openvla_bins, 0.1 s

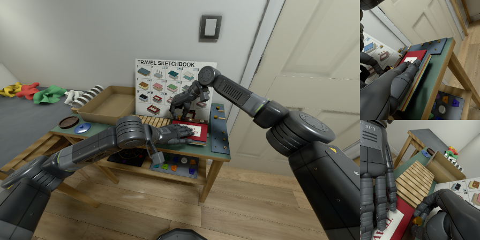R -1 -18 576, -4 73 68, -99 -11 6, 14, tips 15 34 124, 24 63 125, 6 63 125, -10 41 66, -21 39 59. L -25 117 499, 10 67 74, -77 52 -37, 30, tips 56 -104 75, 27 -143 97, 4 -154 102, -18 -145 98, -40 -123 85. Base. Head 4 33. Camera 1258, -1 -73 -68

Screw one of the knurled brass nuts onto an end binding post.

128 128 128 128 128 128 0 130 137 124 127 123 126 128 125 126 128 128 128 129 127 127 128 128 128 128 128 128 39 128 128 128 128 128 128 128 128 128 128 128 128 128 128 128 128 128 128 128 128
